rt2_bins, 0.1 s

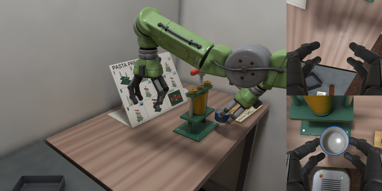R 465 -16 86, 53 5 -85, 10 -100 0, 54, tips 18 -35 147, 18 36 147, -18 29 146, -18 -29 146. L 629 279 200, 0 0 -100, -97 -25 0, 60, tips 19 38 146, 18 -38 147, -18 -37 146, -18 37 146. Base. Camera 148 817 522, 63 -67 -39, -73 -68 0

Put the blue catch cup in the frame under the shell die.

0 131 136 120 127 128 124 176 128 130 128 128 124 127 128 125 127 128 131 127 128 128 128 128 128 128 134 128 128 128 128 128 128 128 128 128 128 128 128 128 128 128
